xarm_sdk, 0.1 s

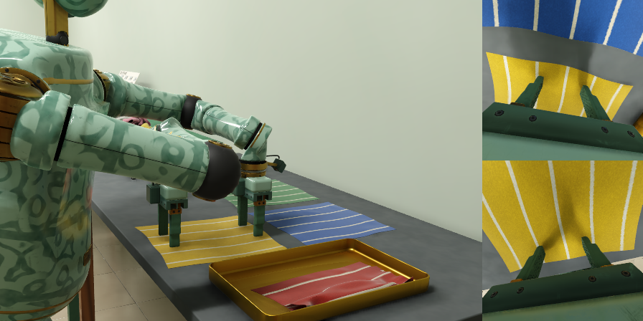R 302 131 18, 0 0 -100, 37 -93 0, 69. L 483 199 18, 0 0 -100, 38 -93 0, 69. Base. Camera 379 -936 400, 7 98 -20, 100 -6 3
right.set_servo_cartesian([301.8, 131.2, 18.5, 179.9, 0.3, 21.6])
right.set_gripper_position(529)
left.set_servo_cartesian([482.9, 198.9, 18.3, -180.0, 0.0, 22.2])
left.set_gripper_position(530)
base.move(0.0, 0.0, 0.0)

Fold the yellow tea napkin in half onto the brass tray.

right.set_servo_cartesian([301.9, 131.1, 17.0, 179.9, 0.3, 21.6])
left.set_servo_cartesian([482.7, 198.3, 16.2, -180.0, 0.0, 22.2])
base.move(0.1, -0.1, 0.0)
